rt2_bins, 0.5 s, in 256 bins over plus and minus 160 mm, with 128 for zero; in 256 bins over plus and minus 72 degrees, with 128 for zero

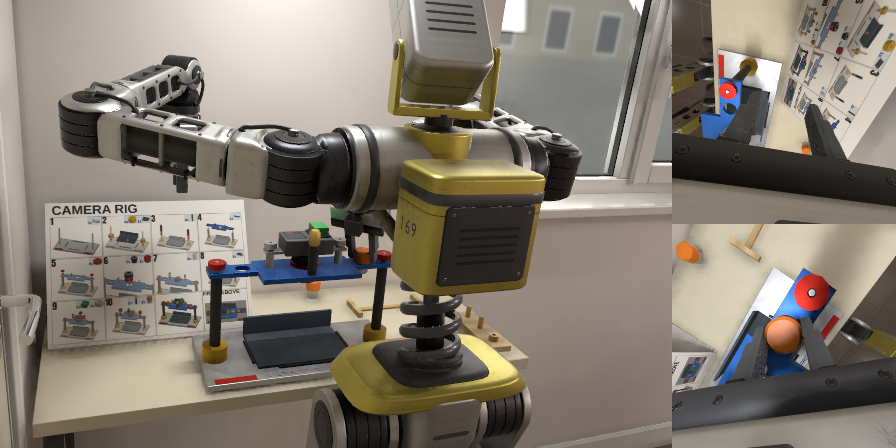R 335 -35 223, 25 -24 -94, -71 -71 0, 37. L 435 322 352, 0 0 -100, 100 -1 0, 50. Base. Camera -772 477 668, 88 -36 -30, -35 -93 8

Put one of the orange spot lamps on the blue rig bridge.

0 128 128 128 128 128 128 135 128 128 128 128 128 128 139 128 128 128
